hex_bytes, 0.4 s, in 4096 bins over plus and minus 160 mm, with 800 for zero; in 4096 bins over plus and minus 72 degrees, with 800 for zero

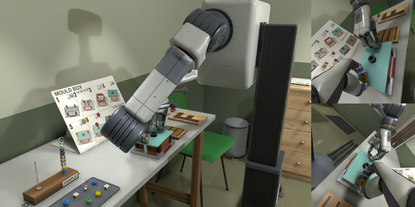R 29 495 1220, 1 100 1, -45 1 -89, 16, tips 15 31 125, 24 63 125, 6 63 125, -11 43 56, -22 42 51. L -40 494 1078, -1 100 -1, 34 -1 -94, 16, tips 17 -31 124, 24 -62 126, 6 -62 125, -10 -43 56, -22 -42 51. Base. Camera 574, 0 30 95, 100 -1 0

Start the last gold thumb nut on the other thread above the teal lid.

8097FE7FF805801C32FB68008008008008008008008008008008008008008008007FA802800805808C38FCD800800800800800800800800800800800800800800800800800800
